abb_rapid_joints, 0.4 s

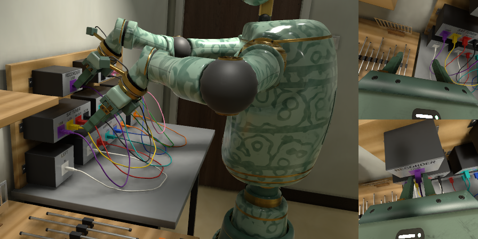R joints 92 -19 -73 60 72 -111 -73, 587 149 311, 67 -1 -75, 0 -100 1, 25. L joints 104 86 -99 140 73 -77 -95, 449 333 260, 67 0 -74, 0 -100 0, 77. Torso joints 326. Base. Camera 82 1110 531, 19 -94 -29, -97 -22 7
T_ROB_R: MoveAbsJ [92.4,-18.7,-73.4,59.6,72.0,-111.3,-73.1], vmax, fine, tool0;
T_ROB_R: g_MoveTo 24.7;
T_ROB_L: MoveAbsJ [103.6,85.8,-99.0,140.3,72.7,-76.9,-94.9], vmax, fine, tool0;
T_ROB_L: g_MoveTo 76.7;
Set_torso [325.8];
Set_base [0.0,0.0,0.0];

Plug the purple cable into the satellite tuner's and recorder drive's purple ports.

T_ROB_R: MoveAbsJ [94.1,-16.5,-70.4,70.7,81.5,-125.9,-61.9], vmax, fine, tool0;
T_ROB_L: MoveAbsJ [103.6,85.8,-99.0,140.3,72.8,-76.9,-94.9], vmax, fine, tool0;
Set_base [0.1,0.0,0.0];
